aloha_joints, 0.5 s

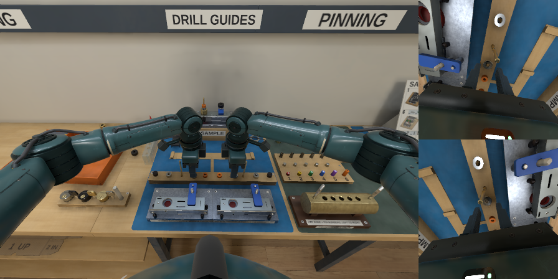R joints 75 22 -88 81 77 -84 -30, 502 -83 61, -1 0 -100, -100 1 1, 34. L joints 72 18 -85 78 74 -86 -31, 503 56 62, 0 0 -100, 100 -1 0, 34. Torso joints 460. Base. Head 0 41. Camera 113 0 546, 75 0 -66, 0 -100 0
[1.262, 0.311, -1.479, 1.361, 1.288, -1.508, -0.536, 0.31, 1.301, 0.390, -1.541, 1.414, 1.339, -1.464, -0.532, 0.31, 0.460, 0.000, 0.000, 0.000, 0.001, 0.722]

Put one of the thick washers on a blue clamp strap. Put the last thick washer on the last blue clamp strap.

[1.221, 0.304, -1.497, 1.336, 1.251, -1.462, -0.544, 0.31, 1.260, 0.401, -1.555, 1.389, 1.310, -1.421, -0.559, 0.31, 0.460, 0.000, 0.000, 0.000, -0.001, 0.719]
